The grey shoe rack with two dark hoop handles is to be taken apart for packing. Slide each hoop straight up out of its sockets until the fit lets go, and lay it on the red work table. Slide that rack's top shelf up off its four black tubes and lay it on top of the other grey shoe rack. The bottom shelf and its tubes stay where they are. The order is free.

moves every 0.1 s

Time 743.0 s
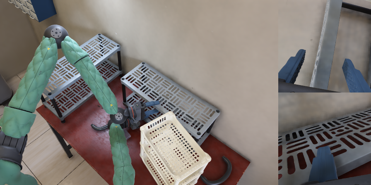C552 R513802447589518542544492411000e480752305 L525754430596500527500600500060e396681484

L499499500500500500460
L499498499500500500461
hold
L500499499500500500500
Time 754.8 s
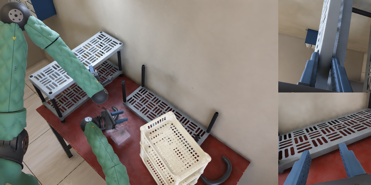C552 R479785436588523542545491411050e483742302 L431738486467506594505600495022e371637458

L496495503
L496497503
L496500503
L497501502
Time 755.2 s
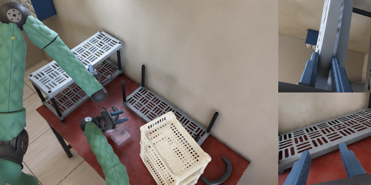C552 R479785436588523542545491411050e483742302 L429737487467505594505600496022e369636458

hold
hold
hold
L499498499501500501500e511502500
L499497499503500503500e518501498
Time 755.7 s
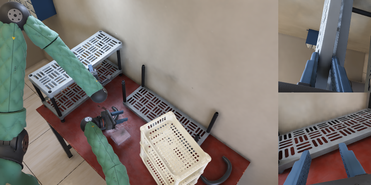C552 R479785436588523542545491411050e483742302 L429738487467505594504600496022e371636457

L499496499505500506500
L499495499507500508500
L499495499507500508500
L499496499505500506500
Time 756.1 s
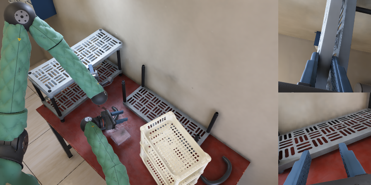C552 R479785436588523542545491411050e483742302 L429737487467495594495600504022e378635455

L498496500503500503500
L497497501
L497497502
L497498501
